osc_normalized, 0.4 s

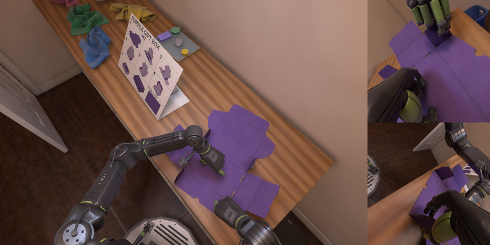R 371 -116 810, 27 -9 -96, 5 100 -8, 25, tips 15 28 124, 23 67 125, 6 68 125, -10 40 66, -21 39 59. L 496 15 759, 2 -1 -100, 1 100 -1, 28, tips 16 -17 107, 16 -77 108, 6 -43 75, -10 -40 66, -22 -39 60. Base. Camera 233 -17 1666, 38 25 -89, 56 -83 0

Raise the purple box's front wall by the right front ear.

[0.013, 0.002, -0.003, 0.000, 0.000, 0.000, 0.40, 0.000, 0.000, 0.000, 0.000, 0.000, 0.000, 0.000, 0.000, 0.000, 0.000, 0.000, 0.000, 0.000, 0.000, 0.000, 0.000, 0.000, 0.000, 0.000, 0.000, 0.000, 0.23, 0.000, 0.000, 0.000, 0.000, 0.000, 0.000, 0.000, 0.000, 0.000, 0.000, 0.000, 0.000, 0.000, 0.000, 0.000, 0.000, 0.000, 0.000]
